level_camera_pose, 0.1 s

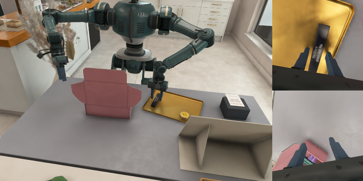R -383 537 899, 12 94 -31, -56 33 76, 60. L 148 694 955, 0 100 0, -92 0 38, 43. Base. Camera 720, 2 56 83, 100 -3 0
R404634475512594469444533576060 L537673489500600500408500538043 B500500500

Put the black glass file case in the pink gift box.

L537675489500600500408500538043
